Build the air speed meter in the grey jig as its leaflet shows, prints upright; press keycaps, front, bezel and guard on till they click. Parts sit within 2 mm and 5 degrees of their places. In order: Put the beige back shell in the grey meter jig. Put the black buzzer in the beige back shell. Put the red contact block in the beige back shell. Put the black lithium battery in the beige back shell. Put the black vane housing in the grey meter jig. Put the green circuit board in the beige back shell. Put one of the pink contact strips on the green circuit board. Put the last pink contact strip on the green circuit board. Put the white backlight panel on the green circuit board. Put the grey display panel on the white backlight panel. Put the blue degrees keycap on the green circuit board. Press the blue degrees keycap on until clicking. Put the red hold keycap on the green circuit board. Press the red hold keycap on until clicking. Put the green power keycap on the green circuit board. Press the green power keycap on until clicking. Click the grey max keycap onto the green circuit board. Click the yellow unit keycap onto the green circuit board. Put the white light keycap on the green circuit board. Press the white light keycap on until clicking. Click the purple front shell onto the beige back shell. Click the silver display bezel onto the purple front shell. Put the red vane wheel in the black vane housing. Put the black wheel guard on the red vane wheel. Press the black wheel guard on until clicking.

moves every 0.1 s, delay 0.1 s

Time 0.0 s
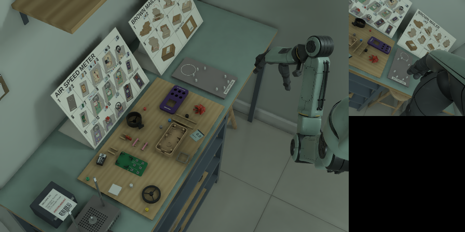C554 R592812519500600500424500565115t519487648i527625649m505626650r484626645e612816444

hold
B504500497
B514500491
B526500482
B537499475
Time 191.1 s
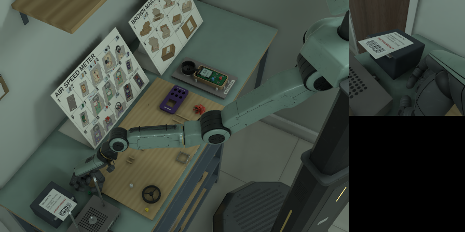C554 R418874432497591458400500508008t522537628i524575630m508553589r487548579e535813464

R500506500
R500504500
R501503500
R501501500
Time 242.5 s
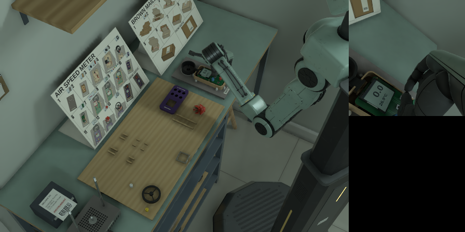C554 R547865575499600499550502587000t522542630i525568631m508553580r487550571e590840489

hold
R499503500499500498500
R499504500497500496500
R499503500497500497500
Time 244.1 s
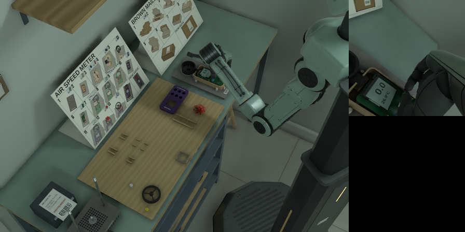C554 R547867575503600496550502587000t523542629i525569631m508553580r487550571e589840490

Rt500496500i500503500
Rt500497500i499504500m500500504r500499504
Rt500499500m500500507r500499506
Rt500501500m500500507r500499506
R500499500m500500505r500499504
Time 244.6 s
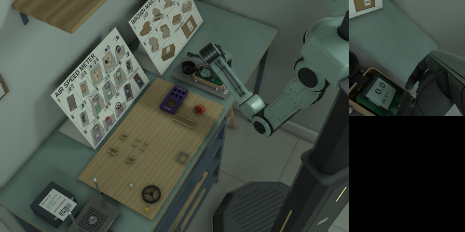C554 R547867575503600496550502587005t522538629i524573631m508552584r487549575e589840490

R500497500r500499503
R501495499m500500502
R504495496
R506497494t500500499
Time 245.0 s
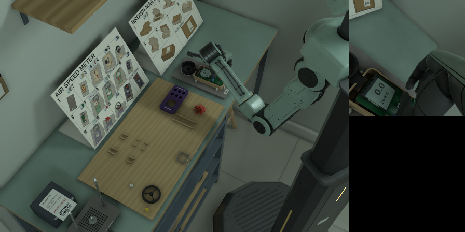C554 R547866575503600496550502587004t523539629i524573631m508552589r487548579e588840490

R505499495
hold
R500500500
hold
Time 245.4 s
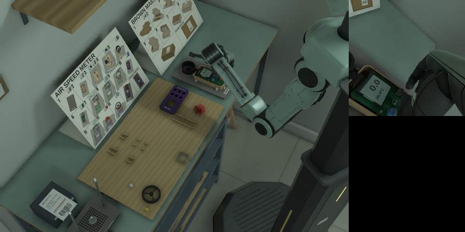C554 R549865573503600496550502587004t523539628i524573631m508552589r487548579e590840488

Rt500498500i500502499
R500499500t500497500i500503499
R499498499500499500500
R496495493500494500500
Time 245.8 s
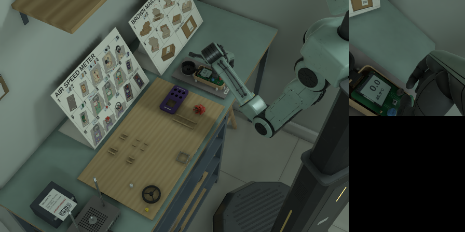C554 R549865573503600496550502587007t522538628i524575630m508552589r487548579e590840489

R493494484500488500500
R488495473500481500500
R483499464500474500500
R480500457500468501500
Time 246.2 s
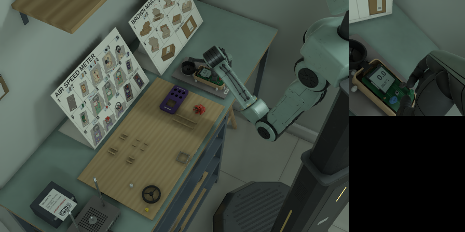C554 R547863568504600496538502593009t522537628i524576630m508552589r487548580e593842484

R479500453500465501500
R478500452500465501500
R477501452499464501500
R477501452499464501500
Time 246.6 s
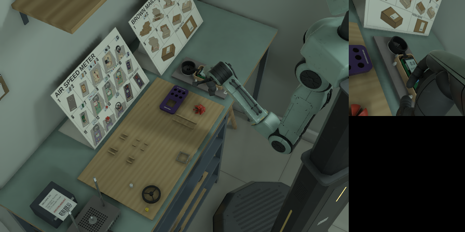C554 R536863546505600500483501598009t522537628i524576630m508552589r487548580e604844471

R477500452499464501500
R477500451499464501500
R477501451498464502500
R477500452498464502500
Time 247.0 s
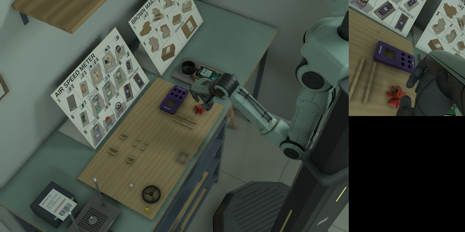C554 R526863525505600503433501574009t522537628i524576630m508552589r487548580e613844466

R477500452498464501500
R477501452498464501500
R477501452498464501500
R477500451498464500500
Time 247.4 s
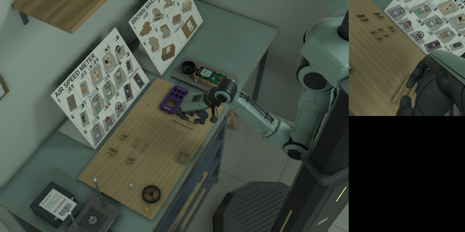C554 R516863504502600504404501528009t522537628i524576630m508552589r487548580e614844466

R477500452498464500500
R477500452498464501500
R477500452498464500500
R476500452498464500500
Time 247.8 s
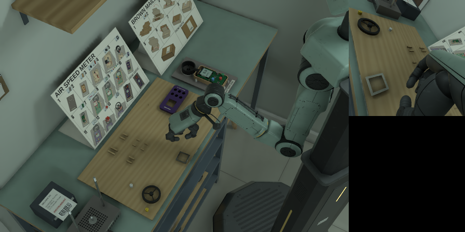C554 R505863482500600504404502473009t522537628i524576630m508552589r487548580e606844469

R476499452497464500500
R477499453497464500500
R476500453498464500500
R476500452498465499500
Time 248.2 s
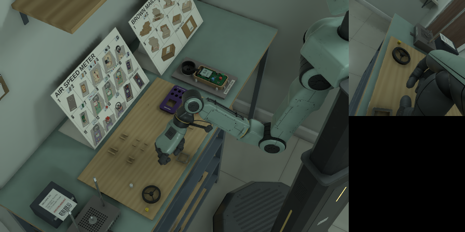C554 R495863461499600503432501426009t522537628i524576630m508552589r487548580e589842472

R477499452498465499500
R477499452499465500500
R477499454499466500500
R479499458499468500500
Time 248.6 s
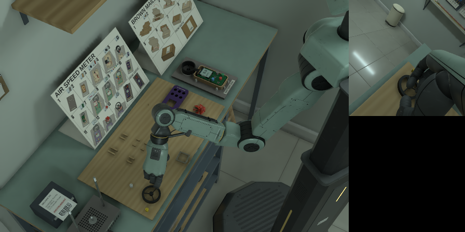C554 R485863439499600502481502402009t522537628i524576630m508552589r487548580e567835469

R481499462499471500500
R483501465499474499500
R485504469499478500500
R487508473499481500500
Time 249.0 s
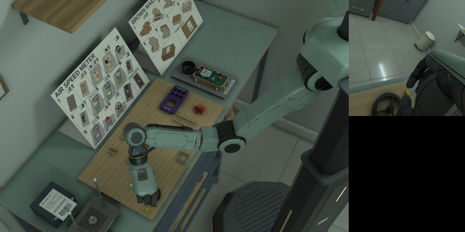C554 R477863424500600501522501402009t522537628i524576630m508552589r487548580e547823460

R491511481499486500500
R495513490499493501500
R499510497500497501500
hold
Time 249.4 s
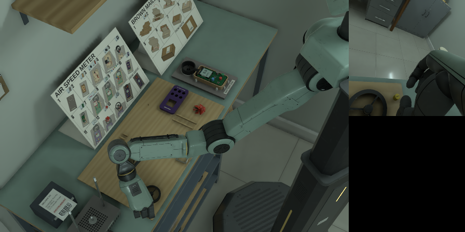C554 R472868413501600500546500411009t522537628i524576630m508552589r487548580e537814454

R500500500
hold
hold
R503502502
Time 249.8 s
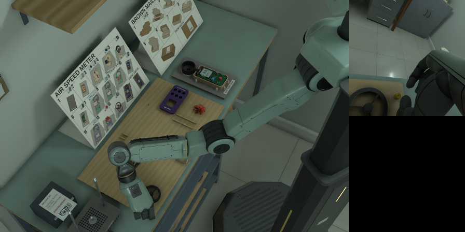C554 R472870413500600500547500412009t522537628i524576630m508552589r487548580e537814454

R507505504
R506508504
R502510502
R500509500
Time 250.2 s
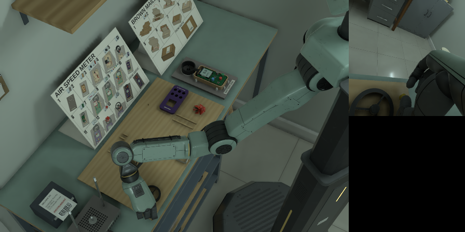C554 R474872414500600500547500412009t522537628i524576630m508552589r487548580e539816455

R500507500
R500504500
hold
hold
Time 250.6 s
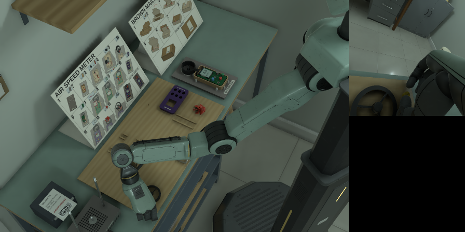C554 R474875414500600500547500412009t522537628i524576630m508552589r487548580e539816455

Rt500501500i500499500
Rt500504500i500496500
Ri500496500
Ri501496500
Ri501495500
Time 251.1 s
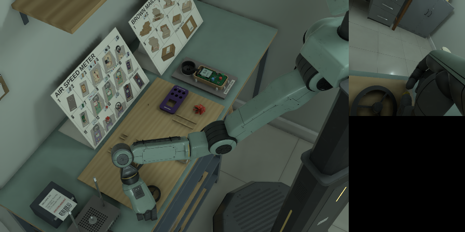C554 R474875414500600500547500412003t522540628i524573630m508552589r487548580e539816455

Rt500501500
Rt500503500i500496500
Rt500503500i500496500
Rt500504500i500496500
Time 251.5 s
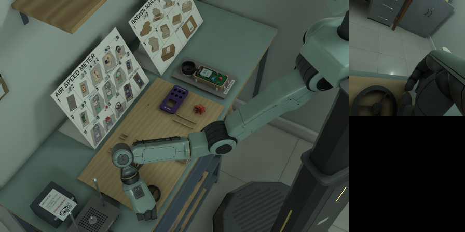C554 R474875414500600500547500412000t522542629i525568631m508552589r487548580e539816455

Rt500501499i500499499
Rt500502498i500498498m500500497r500500497
R500499500m500499496r500500496
R500496500t500504499i500496499m500500496
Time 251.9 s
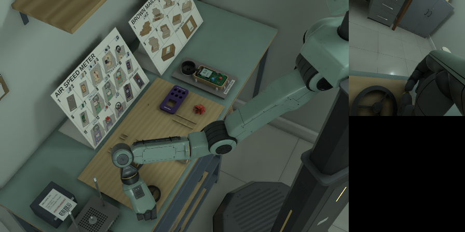C554 R474875414500600500547500412000t522542629i525568631m508552588r487548578e539816455

R500493500m500500496r500500497
R500491500m500500496r500500497
R500488500i501496498m500500496r500501497
R501485500
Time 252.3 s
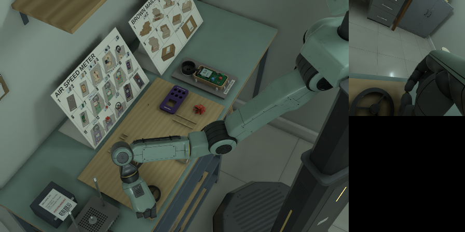C554 R474872414500600500547500412000t522542629i524567631m508552582r487548573e539816455

R502481503500502500500
R504480509500505500500m500501499r500501499
R508485520500511500500
R513490530500518499500
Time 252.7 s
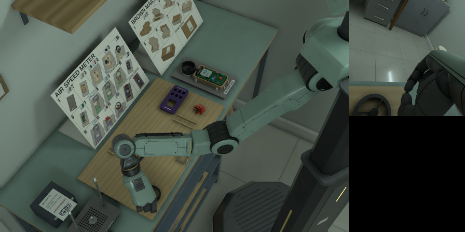C554 R475863417499600500542501409000t522542629i525567631m508553580r487550572e541817456

R517495538500522499500
R520498544500525500500
R522500548500528500500
R523501552500531499500
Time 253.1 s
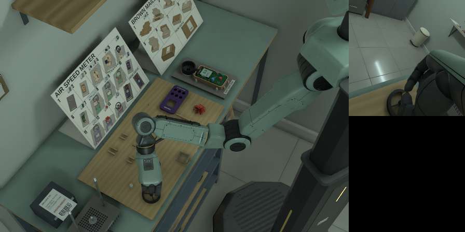C554 R483861434499600500508500400000t522542629i525567631m508553580r487550572e555829466

R524501555500533499500
R525501557500534499500
R526501557500534499500
R526501558501534499500
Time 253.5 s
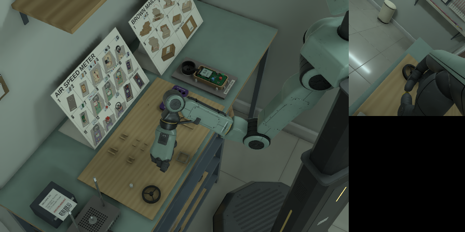C554 R494861459500600499458499409000t522542629i525567631m508553580r487550572e576839474

R525501558501534499500
R525501557501534499500
R525501558502534499500
R525501557502534499500
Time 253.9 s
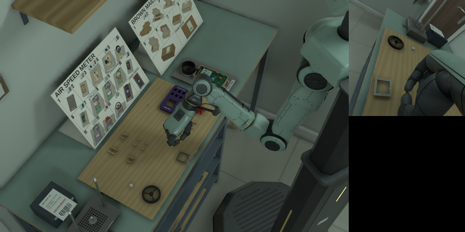C554 R505861484500600499418499442000t522542629i525567631m508553580r487550572e595843474

R525501557501534500500
R525501558501534500500
R525501558502534499500
R525501557502534499500
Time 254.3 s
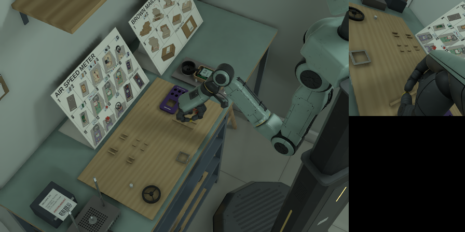C554 R515861506500600498401499485000t522542629i525567631m508553580r487550572e605844471

R525501558501534499500
R525500558501534499500
R525500558502534499500
R525501558502534499500
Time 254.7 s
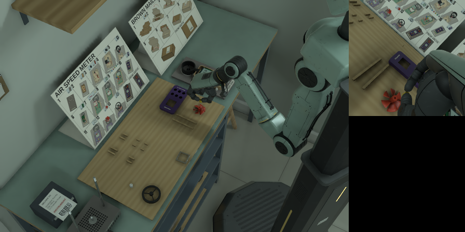C554 R526861531499600498407500536000t522542629i525567631m508553580r487550572e607844470

R525501558501534499500
R525500557501534499500
R523500554502532499500
R519504544502526498500
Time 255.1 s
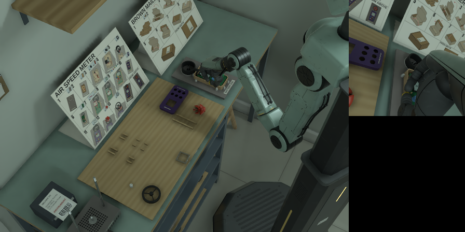C554 R539861560499600498441501581000t522542629i525567631m508553580r487550572e604844475

R514507532501519498500
R507508517501510499500
R502508505
R500506501
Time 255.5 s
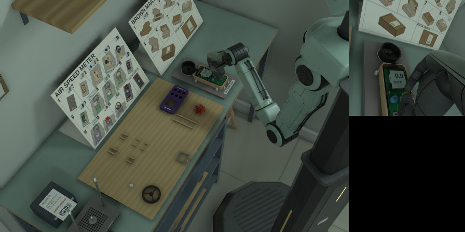C554 R544864571500600498462501592000t522542629i525567631m508553580r487550572e601843480

R500502500
R500500500501501500500
hold
hold
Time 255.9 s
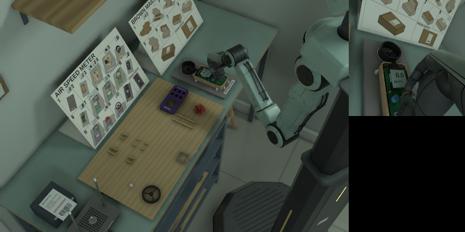C554 R544865571500600499463501593000t522542629i525567631m508553580r487550572e602843479

R501502500501500499500
R501505500
R500504499500500499500
R500502499
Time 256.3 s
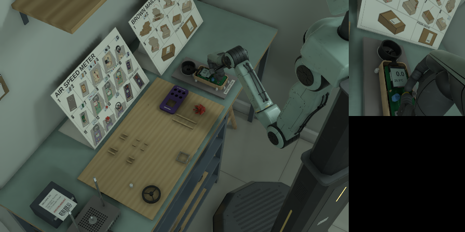C554 R544866571501600500463500593000t522542629i525567631m508553580r487550572e602843478

R500502500
hold
hold
Rt501503499i500497498
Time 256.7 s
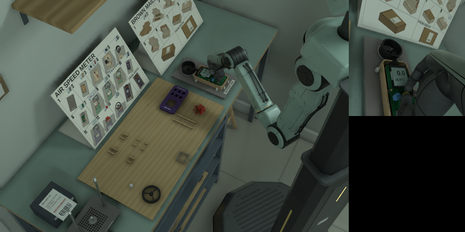C554 R544867571501600500463500593000t522542629i525567631m508553580r487550572e602843478

Rt500501500i500499500
Rt500499500i500501500
hold
Rt500498500i500502500
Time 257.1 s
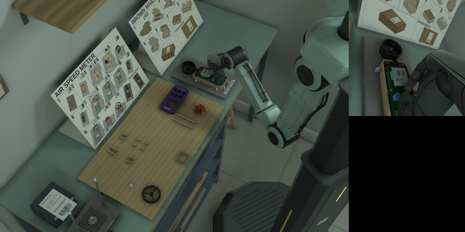C554 R544867571501600500463500593000t522542629i525568631m508553580r487550572e602843478

Rt500498500i500504500m500500502r500499502
Rt500497500i499505500m500499506r500499505
Rt500499499i499504499m500500507r500499506
Rm499500506r500499505
hold
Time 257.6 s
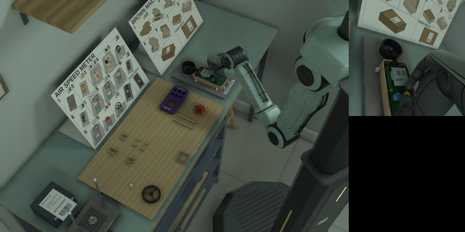C554 R544867571501600500463500593005t522539629i524573631m508552585r487549576e602843478

Rm500500502r500500502
R501498500i500499500
R502495501m500500501
R505495501
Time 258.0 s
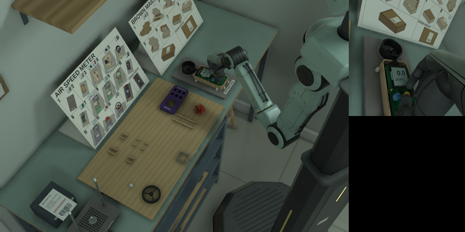C554 R544867571501600500463500593005t522539628i524574630m508552589r487548580e602843478

R508497501
R507499500
hold
hold
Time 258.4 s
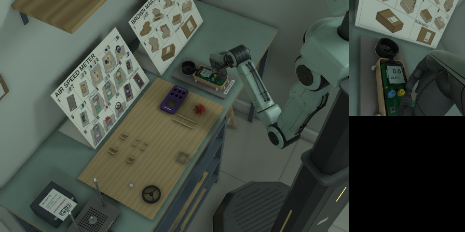C554 R547865571501600500463500593005t522539628i524573630m508552589r487549580e603843478

hold
R495500505t500496500i499504500
R491500510t500493501i499507500
R489500512500500501500t500493501i499507500
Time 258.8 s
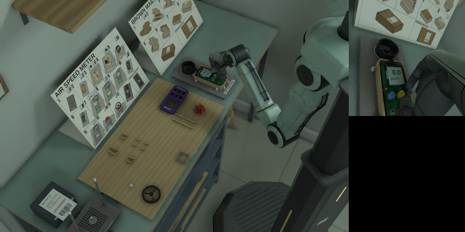C554 R546865572501600500463500593006t522538628i524574631m508552589r487549580e602843479

R490500510t500496500
R494501506
R499503502
R501504500
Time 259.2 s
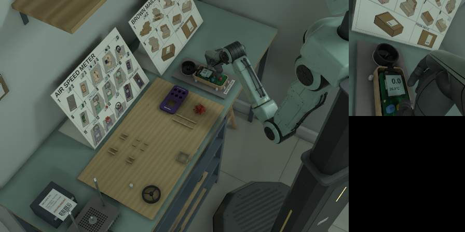C554 R542866576501600500463500593016t522532629i523581631m508552589r487549580e599842483

R500504500
R500505500
R500507500
R500507500
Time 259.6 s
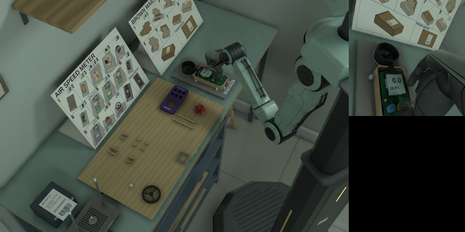C554 R542867576500600500463500593016t522532628i523581631m508552589r487549580e600842483

Rt501499502
R500503501
R500499500t501499503
R500496500t501498503
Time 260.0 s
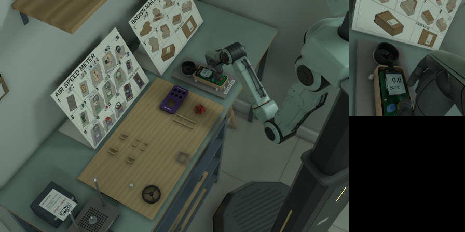C554 R542866576500600500463500593015t522532628i523581631m508552589r487549580e600842483

R500493500
R500494500t500499500
Rt499501499
hold
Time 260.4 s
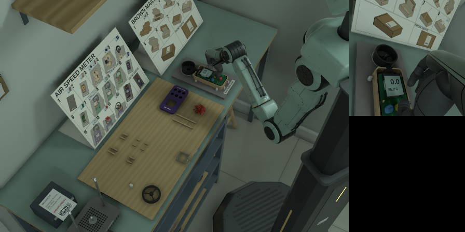C554 R542864576500600500463500593017t522531630i523581631m508552589r487549580e599842483

hold
R502501504t500500499
R505501509
R506502511
R506502509
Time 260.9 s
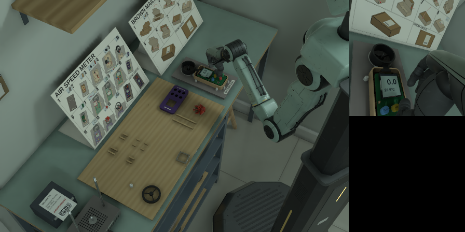C554 R544865579500600500463500593016t522531629i523581631m508552589r487549580e599842484

R504503505
R501504502
R500504500
R500504500
